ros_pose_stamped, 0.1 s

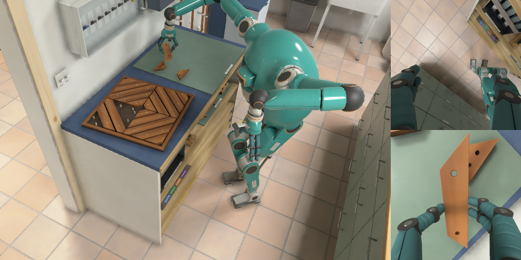R 438 -534 76, 7 -1 -100, 100 -6 7, 38, tips 0 -28 145, 12 28 146, -12 28 146. L 301 415 225, 0 -1 -100, 0 -100 1, 126, tips 0 75 145, 12 -74 147, -12 -74 147. Base. Camera 789 1215 1209, -22 -66 -71, -97 25 6
right_pose: {position: {x: 0.4376, y: -0.5336, z: 0.0762}, orientation: {x: 0.729, y: 0.683, z: 0.023, w: 0.028}}
right_gripper: {position: 0.0382}
right_thumb: {thumb_x: 0.0000, thumb_y: -0.0275, thumb_z: 0.1450}
right_index: {index_x: 0.0115, index_y: 0.0278, index_z: 0.1464}
right_middle: {middle_x: -0.0115, middle_y: 0.0278, middle_z: 0.1465}
left_pose: {position: {x: 0.3010, y: 0.4146, z: 0.2246}, orientation: {x: 1.000, y: 0.000, z: 0.001, w: 0.003}}
left_gripper: {position: 0.1261}
left_thumb: {thumb_x: 0.0000, thumb_y: 0.0751, thumb_z: 0.1454}
left_index: {index_x: 0.0115, index_y: -0.0740, index_z: 0.1466}
left_middle: {middle_x: -0.0115, middle_y: -0.0740, middle_z: 0.1466}
base: {forward: 0.0000, left: 0.0000, turn_left: 0.000}

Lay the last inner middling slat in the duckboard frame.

right_pose: {position: {x: 0.4522, y: -0.4745, z: 0.0752}, orientation: {x: 0.685, y: 0.728, z: 0.029, w: 0.030}}
right_gripper: {position: 0.0238}
right_thumb: {thumb_x: 0.0000, thumb_y: -0.0087, thumb_z: 0.1385}
right_index: {index_x: 0.0115, index_y: 0.0126, index_z: 0.1421}
right_middle: {middle_x: -0.0115, middle_y: 0.0126, middle_z: 0.1421}
left_pose: {position: {x: 0.3009, y: 0.4146, z: 0.2245}, orientation: {x: 1.000, y: 0.000, z: 0.001, w: 0.003}}
base: {forward: 0.0000, left: 0.0001, turn_left: 0.000}
